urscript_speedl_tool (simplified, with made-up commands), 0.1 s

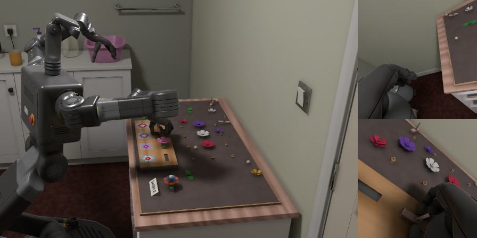R -61 866 1627, 2 100 0, 99 -2 16, 10, tips 17 29 107, 17 65 108, 6 43 74, -10 41 65, -22 39 59. L -369 629 2010, 0 100 0, -84 0 -54, 96, tips 15 12 123, 21 -106 124, 4 -106 125, -13 -107 122, -28 -104 102. Base. Camera 893, 1 43 90, 100 -2 0

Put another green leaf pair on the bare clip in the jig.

right: speedl(in_tool([0.002, 0.002, -0.060, 0.00, 0.00, 0.00]), a=5)
right: rq_move(226)
right: set_thumb([0.000, 0.000, 0.000])
right: set_index([0.000, 0.000, 0.000])
right: set_middle([0.000, 0.000, 0.000])
right: set_ring([0.000, 0.000, 0.000])
right: set_little([0.000, 0.000, 0.000])
left: speedl(in_tool([0.000, 0.000, 0.000, 0.00, 0.00, 0.00]), a=5)
left: rq_move(0)
left: set_thumb([0.000, 0.000, 0.000])
left: set_index([0.000, 0.000, 0.000])
left: set_middle([0.000, 0.000, 0.000])
left: set_ring([0.000, 0.000, 0.000])
left: set_little([0.000, 0.000, 0.000])
set_base([0.000, 0.000, 0.00])
